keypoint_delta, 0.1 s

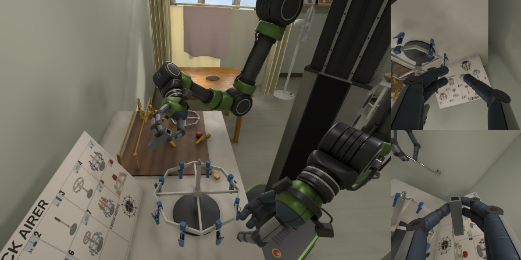R -74 360 479, -18 14 -97, -76 -65 4, 15, tips 0 -16 145, 12 15 147, -12 16 147. L 113 404 236, -59 81 5, -40 -23 -88, 28, tips 0 23 145, 12 -22 147, -12 -22 146. Base. Camera 662, 2 58 81, 100 -3 0

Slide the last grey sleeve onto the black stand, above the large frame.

R529486481509477496524507496t500513495i500488496m500491497 L500500500502501504498499496t500500500i500499500m500501500 B500500500
